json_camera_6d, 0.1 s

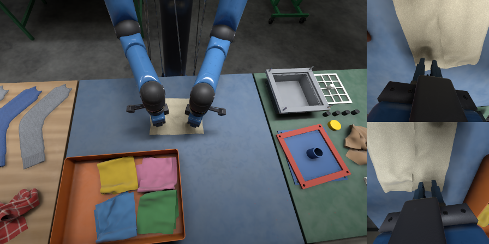R -109 -3 714, -6 38 92, 29 89 -35, 20. L 49 1 724, -5 39 92, 32 -87 38, 19. Base. Camera 704, 6 -39 -92
{"right": {"position": [-0.109, -0.003, 0.714], "rotation": [0.954, -0.250, 0.167, 0.295, 0.889, -0.351], "gripper": 0.020}, "left": {"position": [0.049, 0.001, 0.724], "rotation": [-0.946, -0.315, 0.081, 0.321, -0.866, 0.384], "gripper": 0.019}, "base": [0.000, 0.000, 0.000]}

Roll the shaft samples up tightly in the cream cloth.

{"right": {"position": [-0.106, -0.005, 0.719], "rotation": [0.987, -0.118, 0.109, 0.150, 0.919, -0.365], "gripper": 0.016}, "left": {"position": [0.044, -0.001, 0.728], "rotation": [-0.984, -0.178, 0.014, 0.170, -0.909, 0.382], "gripper": 0.019}, "base": [0.000, 0.000, 0.000]}
